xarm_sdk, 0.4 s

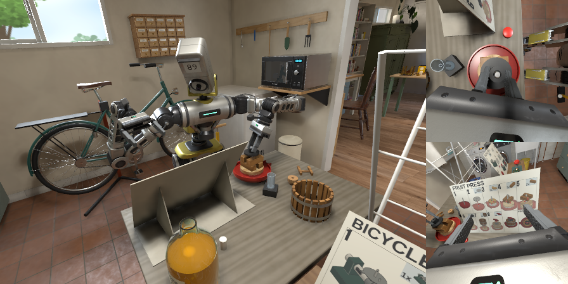R 305 -337 294, 85 34 -41, 35 -93 -3, 110. L 330 105 149, -6 -43 -90, -99 15 -1, 31. Base. Camera 1083 -423 570, -84 37 -39, 43 90 -6
right.set_servo_cartesian([304.7, -336.8, 294.4, -175.4, -65.7, 16.6])
right.set_gripper_position(850)
left.set_servo_cartesian([329.6, 104.8, 149.0, -179.5, -25.4, -98.6])
left.set_gripper_position(239)
base.move(0.0, 0.0, 0.0)

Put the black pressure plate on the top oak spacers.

right.set_servo_cartesian([304.5, -336.9, 294.4, -175.4, -65.7, 16.6])
left.set_servo_cartesian([330.1, 105.6, 135.0, -179.4, -25.4, -98.6])
left.set_gripper_position(385)
